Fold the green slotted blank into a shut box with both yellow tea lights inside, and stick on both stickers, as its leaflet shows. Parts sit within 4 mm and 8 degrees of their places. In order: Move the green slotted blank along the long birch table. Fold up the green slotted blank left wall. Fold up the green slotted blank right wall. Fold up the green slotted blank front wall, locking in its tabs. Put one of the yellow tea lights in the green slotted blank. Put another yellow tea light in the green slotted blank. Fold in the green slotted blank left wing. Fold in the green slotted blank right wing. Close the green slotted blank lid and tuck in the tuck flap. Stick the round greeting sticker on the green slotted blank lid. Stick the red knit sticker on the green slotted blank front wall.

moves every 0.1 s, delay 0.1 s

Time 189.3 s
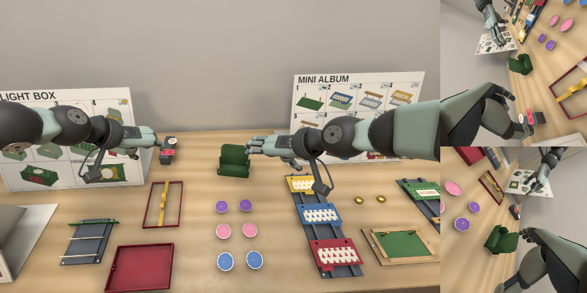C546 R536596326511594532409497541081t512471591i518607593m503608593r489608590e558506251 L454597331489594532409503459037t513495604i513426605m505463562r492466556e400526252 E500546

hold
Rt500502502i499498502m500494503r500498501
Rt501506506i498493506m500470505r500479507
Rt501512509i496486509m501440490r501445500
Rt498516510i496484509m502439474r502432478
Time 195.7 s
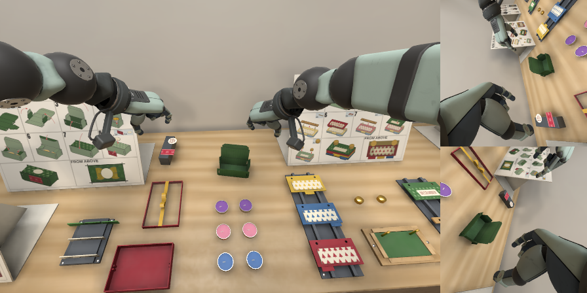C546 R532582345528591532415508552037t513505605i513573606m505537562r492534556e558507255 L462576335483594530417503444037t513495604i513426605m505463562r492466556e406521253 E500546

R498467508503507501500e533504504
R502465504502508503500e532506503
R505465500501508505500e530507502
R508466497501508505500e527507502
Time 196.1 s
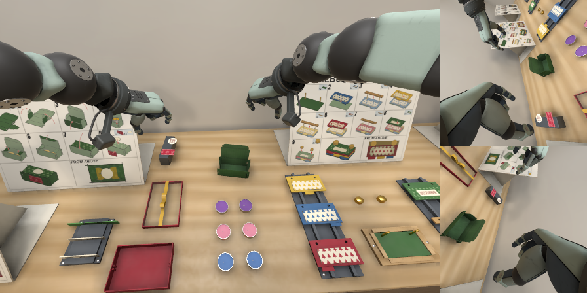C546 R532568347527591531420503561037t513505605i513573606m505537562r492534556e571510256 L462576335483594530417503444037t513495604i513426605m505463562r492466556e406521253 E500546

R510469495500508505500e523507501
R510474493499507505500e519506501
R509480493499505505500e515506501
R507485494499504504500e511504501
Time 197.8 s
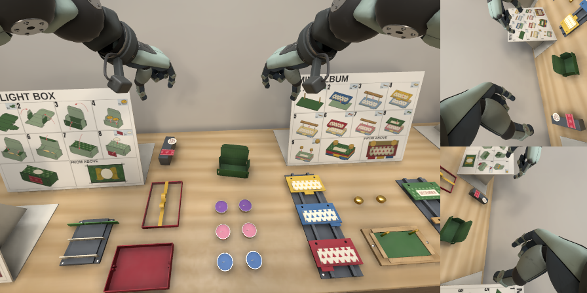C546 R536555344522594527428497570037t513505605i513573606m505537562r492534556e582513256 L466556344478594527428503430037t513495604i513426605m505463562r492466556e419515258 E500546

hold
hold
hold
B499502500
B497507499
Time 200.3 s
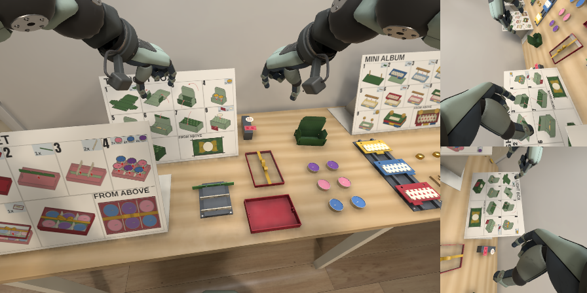C546 R536555344522594527428496570037t513505605i513573606m505537562r492534556e578513254 L466555344478594527428503431037t513495604i513426605m505463562r492466556e415515257 E500546

B473573492
B474572491
B474572491
L501500500500499500500 B474571491
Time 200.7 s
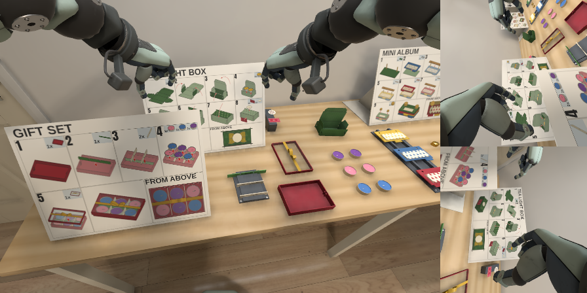C546 R536555344522594527428496570037t513505605i513573606m505537562r492534556e578513254 L466555344478594527428503431037t513495604i513426605m505463562r492466556e415515257 E500546

B474570492
L500499499 B475568492
B476567492
B477564492
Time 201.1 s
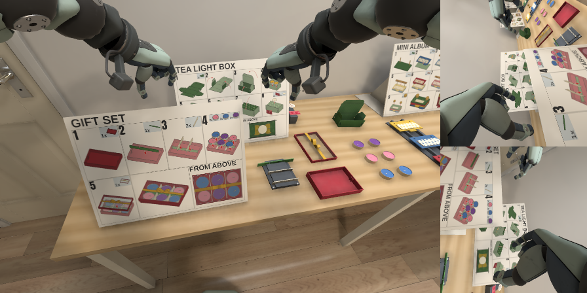C546 R536555344522594527428496570037t513505605i513573606m505537562r492534556e579513254 L466555344478594527429503430037t513495604i513426605m505463562r492466556e416515257 E500546

B477561493
B478559493
B479556493
B481552494
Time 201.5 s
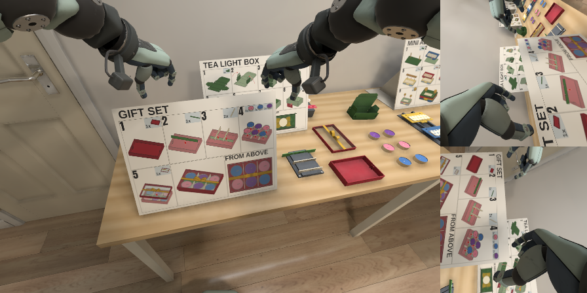C546 R536555344522594527428496570037t513505605i513573606m505537562r492534556e580513254 L466555344478594527429503430037t513495604i513426605m505463562r492466556e417515257 E500546

B482548494
B484544495
B485541495
B486536496
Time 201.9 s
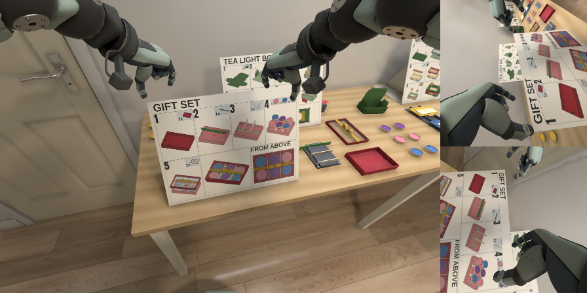C546 R536555344522594527428497570037t513505605i513573606m505537562r492534556e580513255 L466555344478594527429503430037t513495604i513426605m505463562r492466556e418515258 E500546

B488532496
B490527497
B492522497
B494517498
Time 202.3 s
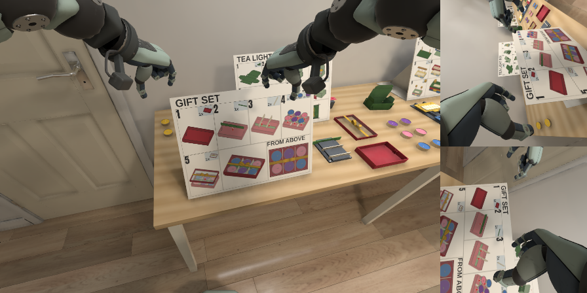C546 R536555344522594527428497570037t513505605i513573606m505537562r492534556e582513255 L466555344478594527429504430037t513495604i513426605m505463562r492466556e419515258 E500546

B495513498
B497508499
hold
B501506498
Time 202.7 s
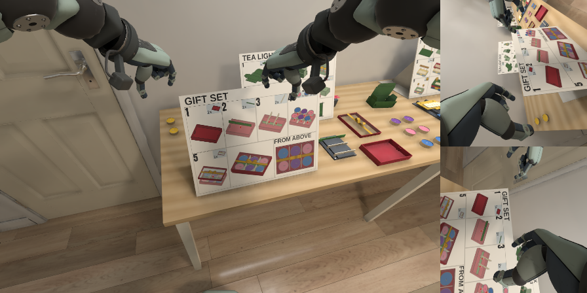C546 R536555344522594527428497570037t513505605i513573606m505537562r492534556e583513256 L466555344478594527429503430037t513495604i513426605m505463562r492466556e420515258 E500546

B502514494
B503524489
B504533486
B505541483
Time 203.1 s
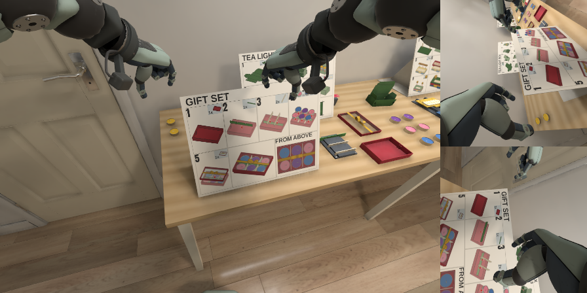C546 R536556344521594527428496570037t513505605i513573606m505537562r492534556e579513255 L466555344478594527429503430037t513495604i513426605m505463562r492466556e416515259 E500546

B506548480
B507554477
B508560474
B509565472
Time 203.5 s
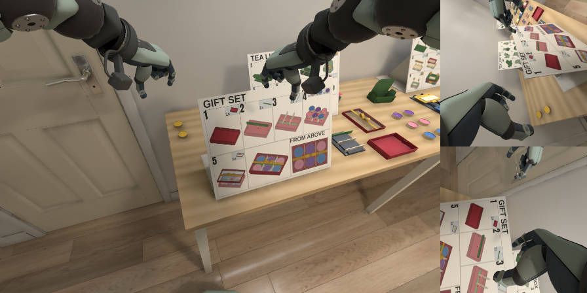C546 R536555344522594527428496570037t513505605i513573606m505537562r492534556e579513255 L466555344478594527429503430037t513495604i513426605m505463562r492466556e416515259 E500546

B509567471
B509569470
B510570470
B510570470
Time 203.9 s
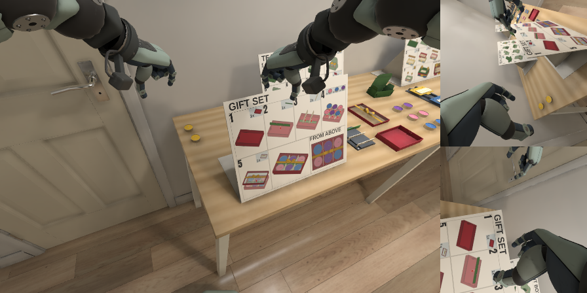C546 R536555344522594527428496570037t513505605i513573606m505537562r492534556e579513255 L466555344478594527429503430037t513495604i513426605m505463562r492466556e416515260 E500546

B510567471
B509564472
B508559474
B507554477
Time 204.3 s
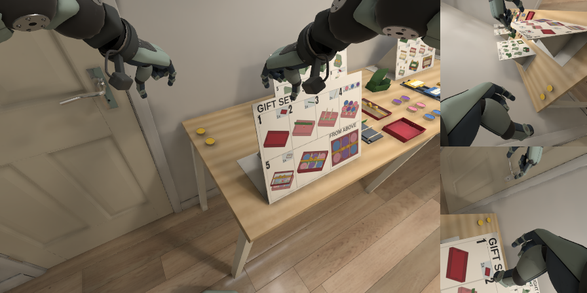C546 R536555344522594527428497570037t513505605i513573606m505537562r492534556e580513255 L466556344478594527429503430037t513495604i513426605m505463562r492466556e417515259 E500546

B506548479
B505542482
B504533486
B503524490
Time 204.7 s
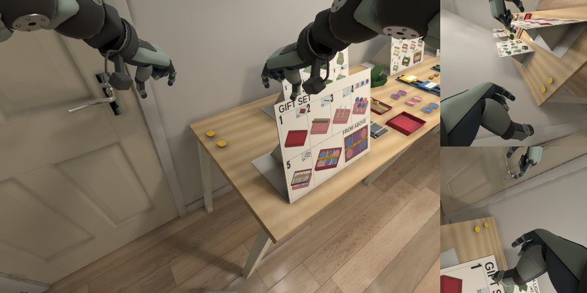C546 R536555344522594527428497570037t513505605i513573606m505537562r492534556e582513255 L467556344478594527429503430037t513495604i513426605m505463562r492466556e419515258 E500546

B502515493
hold
hold
hold
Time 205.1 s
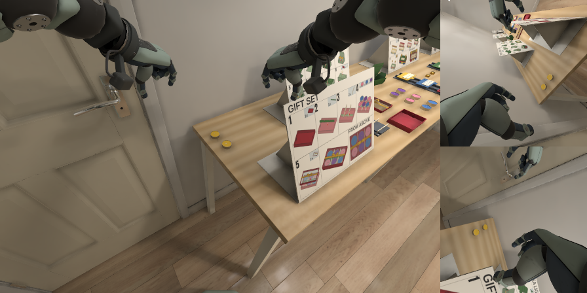C546 R537555344522594527428497570037t513505605i513573606m505537562r492534556e583513255 L467556344478594527429503430037t513495604i513426605m505463562r492466556e420515258 E500546

hold
hold
hold
L509518514
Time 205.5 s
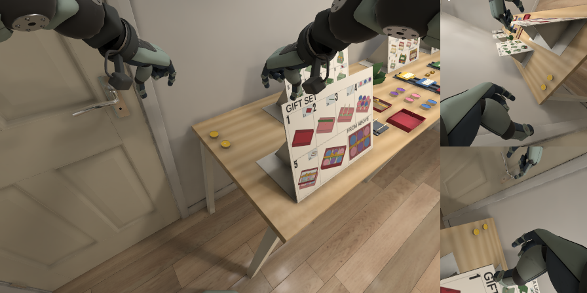C546 R536555344522594527428496570037t513505605i513573606m505537562r492534556e582513256 L466555344478594527429503430037t513495604i513426605m505463562r492466556e419515258 E500546

L520537529
L526548537
L525547537
L524546536
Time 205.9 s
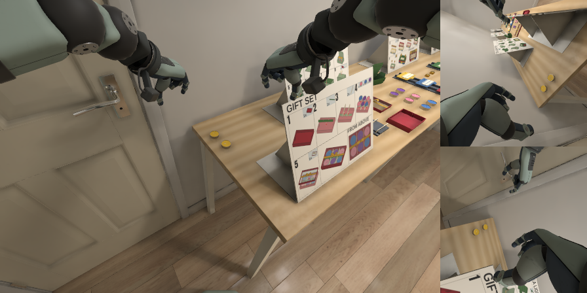C546 R536556344522594527428497570037t513505605i513573606m505537562r492534556e582513256 L474571356478594526429503430037t513495604i513426605m505463562r492466556e427520272 E500546

L523545535
L524546535
L524546535
L524546536
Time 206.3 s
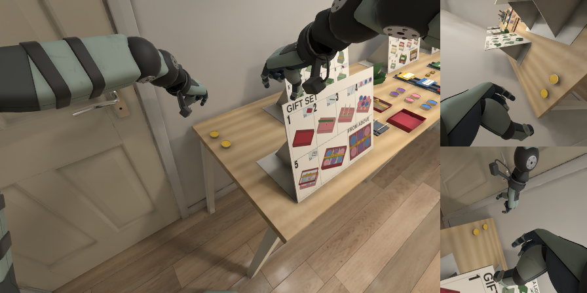C546 R536555344522594527428496570037t513505605i513573606m505537562r492534556e582513255 L484590371478594526429503430037t513495604i513426605m505463562r492466556e439530288 E500546

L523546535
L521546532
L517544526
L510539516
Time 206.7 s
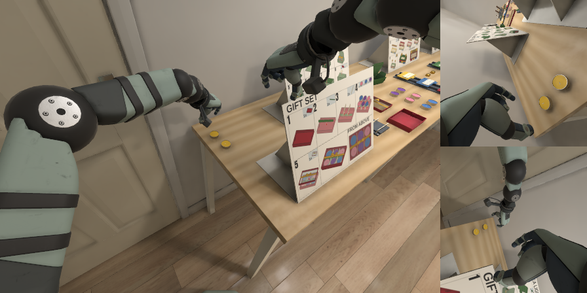C546 R536555343522594527428496570037t513505605i513573606m505537562r492534556e582513255 L493610385478594526429503430037t513495604i513426605m505463562r492466556e452547298 E500546

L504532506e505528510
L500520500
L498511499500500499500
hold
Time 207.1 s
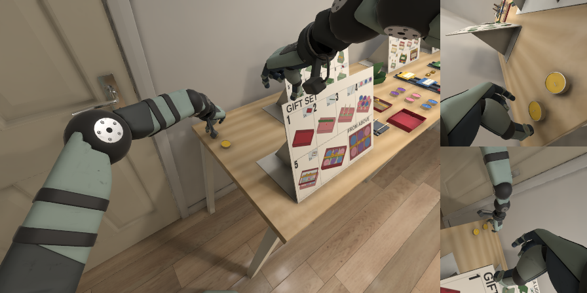C546 R536555343522594527428496570037t513505605i513573606m505537562r492534556e582513255 L495622388478594527429503430037t513495604i513426605m505463562r492466556e453554301 E500546

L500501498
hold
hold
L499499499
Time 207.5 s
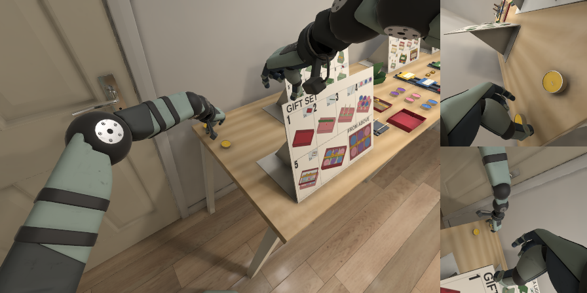C546 R536555343522594527428496570037t513505605i513573606m505537562r492534556e582513255 L495622388479594527428503430037t513495604i513426605m505463562r492466556e453555301 E500546

hold
L496500505
L490500516500498500500
L486501523500497500500
L486501524500497500500
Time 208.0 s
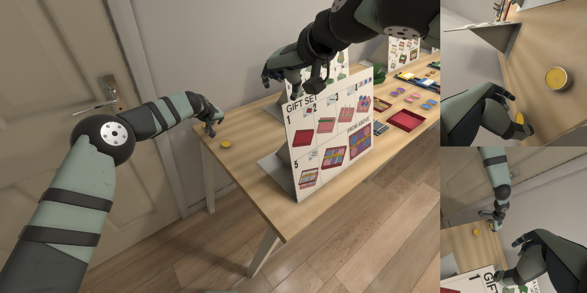C546 R536555343522594527428496570037t513505605i513573606m505537562r492534556e582513255 L493623393478594526430503429037t513495604i513426605m505463562r492466556e457560303 E500546

L489500518501497500500
L493499510
L496498504
hold
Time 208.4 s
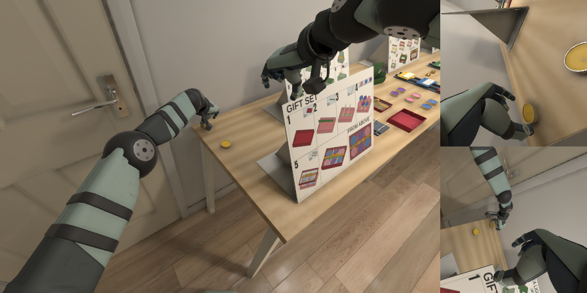C546 R536555343522594527428496570037t513505605i513573606m505537562r492534556e582513255 L489623400477594526432503427037t513495604i513426605m505463562r492466556e462569303 E500546

hold
hold
hold
hold
L499499496
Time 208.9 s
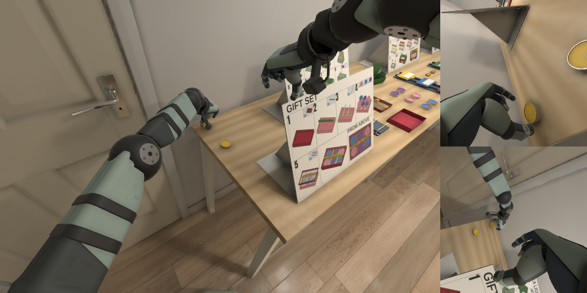C546 R536555343522594527428496570037t513505605i513573606m505537562r492534556e582513255 L489623401477594526432503427037t513495604i513426605m505463562r492466556e463569303 E500546

L500499494 B503501500
L502499492 B506503499
L503500491 B508505499
L503501489 B510507498
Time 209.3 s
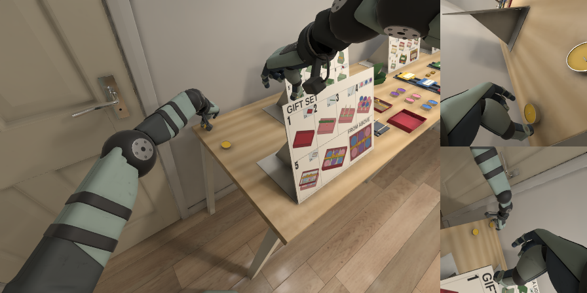C546 R536556344521594527428496570037t513505605i513573606m505537562r492534556e582513255 L490623398477594526432504427037t513495604i513426605m505463562r492466556e460565303 E500546

L504498487 B512508498
L505498486500499500500 B512508498
L505499487 B511507499
L504499487 B511507499
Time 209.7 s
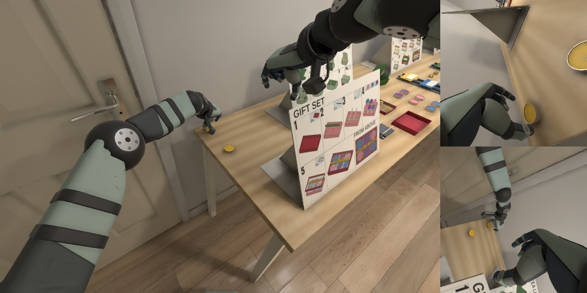C546 R536556343522594527428497570037t513505605i513573606m505537562r492534556e582513255 L493623393477594526433504426037t513495604i513426605m505463562r492466556e457559302 E500546

L503499489 B509506499
L503499492 B507504499
L502499494 B504502499
hold
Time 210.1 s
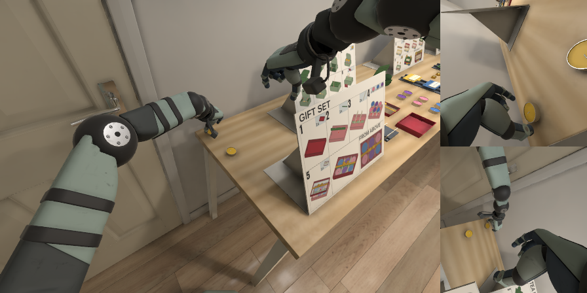C546 R536555343522594527428497570037t513505605i513573606m505537562r492534556e582513255 L494623390477594526433504426037t513495604i513426605m505463562r492466556e455556301 E500546

L500499498
hold
hold
hold
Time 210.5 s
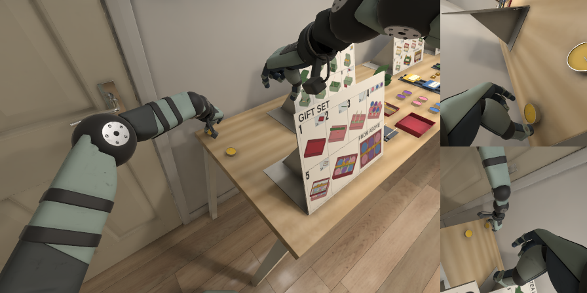C546 R536555343522594527428496570037t513505605i513573606m505537562r492534556e582513255 L494623390477594526433504426037t513495604i513426605m505463562r492466556e455556302 E500546

L496509503t500496500i500503500
L494517505t500495500i500505500
L495519503t501485499i501514499m500500498r500500498
L498514501t500499500i500502500m499500500r500499500
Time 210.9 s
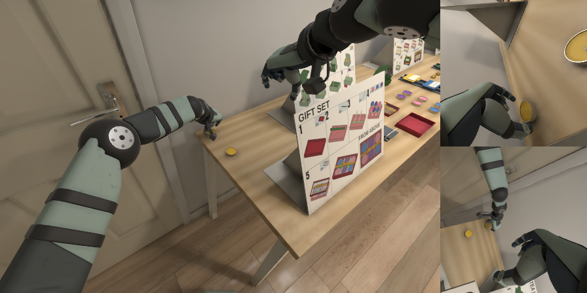C546 R536555343522594527428496570037t513505605i513573606m505537562r492534556e582513255 L492628392477594525433503426029t513489604i513432605m505463562r492466555e455560303 E500546

L500507499m500500501r500500501
Lm500500501r500500501
hold
hold
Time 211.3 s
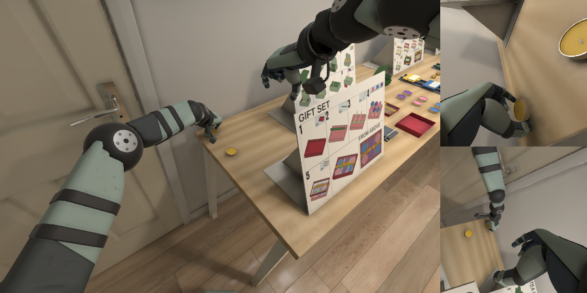C546 R536555343522594527428496570037t513505605i513573606m505537562r492534556e582513255 L492630392477594526433503426031t513491604i513431605m505463562r492466556e456562303 E500546

hold
L499500499
Lt500496500i500504500
L500499499t500494500i500505500
L501499499i500505500
Lt500495500i500505500
Lt500496500i500505500
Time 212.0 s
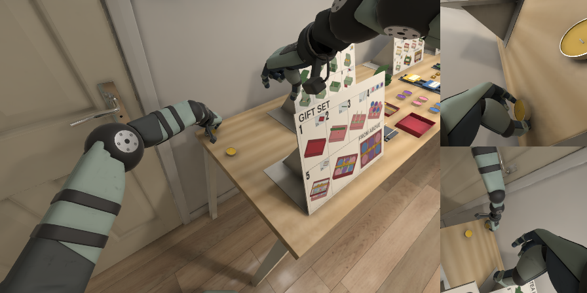C546 R536555343522594527428496570037t513505605i513573606m505537562r492534556e582513255 L493631392477594526433503426024t513486604i513436605m505463562r492466556e456562303 E500546

Lt500496500i500505500
Lt500500499i500501500
Lt500496499i500504499m500500499r500500499
Lm500500497r500500497
